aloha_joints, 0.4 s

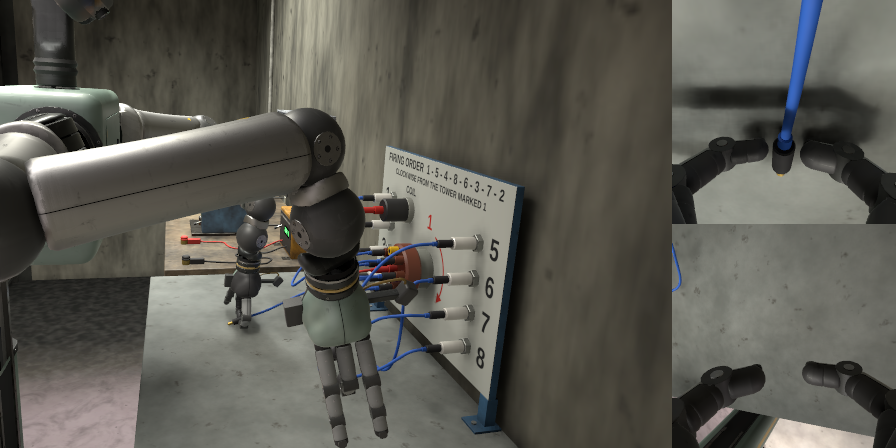R joints 111 91 -100 112 -81 18 -154, 440 -428 257, 21 34 -92, 1 -94 -35, 25, tips 0 -22 128, 23 103 129, 0 20 131, -23 101 130. L joints 88 52 -122 111 -65 -10 -120, 398 310 5, -9 7 -99, 5 -100 -7, 21, tips 0 21 129, 23 -102 129, 0 -18 131, -23 -103 129. Torso joints 821. Base. Camera 245 -1051 602, 27 93 -23, 96 -26 6
[1.544, 0.916, -2.138, 1.946, -1.130, -0.181, -2.091, 0.17, 0.000, 0.021, 0.129, 0.023, -0.102, 0.129, 0.000, -0.018, 0.131, -0.023, -0.103, 0.129, 1.945, 1.588, -1.742, 1.959, -1.421, 0.313, -2.683, 0.20, 0.000, -0.022, 0.128, 0.023, 0.103, 0.129, 0.000, 0.020, 0.131, -0.023, 0.101, 0.130, 0.821, 0.000, 0.000, 0.000]

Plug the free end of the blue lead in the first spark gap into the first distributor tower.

[1.544, 0.916, -2.138, 1.946, -1.130, -0.181, -2.091, 0.07, 0.000, 0.015, 0.129, 0.023, -0.102, 0.130, 0.000, -0.010, 0.131, -0.023, -0.102, 0.130, 1.945, 1.588, -1.742, 1.959, -1.421, 0.313, -2.683, 0.20, 0.000, -0.022, 0.129, 0.023, 0.103, 0.129, 0.000, 0.021, 0.131, -0.023, 0.102, 0.130, 0.821, 0.000, 0.000, 0.000]
